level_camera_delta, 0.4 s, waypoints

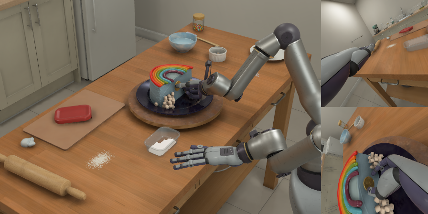R 89 989 1669, -86 26 44, 50 64 59, 16, tips 16 24 136, 25 78 138, 6 36 96, -11 31 87. L 142 986 1127, -35 93 13, 93 36 -1, 34, tips 61 -114 82, 33 -159 106, 5 -171 110, -22 -160 106. Camera 1985, 0 55 84, 100 0 0

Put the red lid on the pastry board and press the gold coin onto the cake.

R499500501500500500506t502496501i500503501m500501503r500500501 L500500500500500500501t499500500i500500500m500500500r500500500
